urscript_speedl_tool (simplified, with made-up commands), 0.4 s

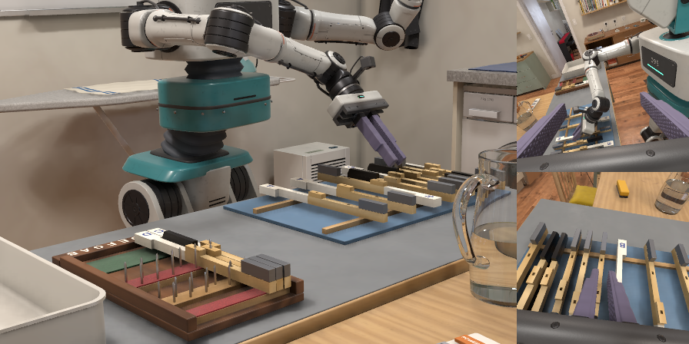R 273 338 1621, 47 68 -56, -76 -1 -65, 16. L 291 -43 1947, -68 38 -62, -63 13 77, 128. Base. Camera 423, -1 22 98, 100 3 0

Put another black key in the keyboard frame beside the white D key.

right: speedl(in_tool([-0.004, -0.007, 0.006, 0.00, -0.01, 0.02]), a=5)
right: rq_move(224)
left: speedl(in_tool([0.000, 0.000, 0.000, 0.00, 0.00, 0.00]), a=5)
left: rq_move(0)
set_base([0.000, 0.000, 0.000])
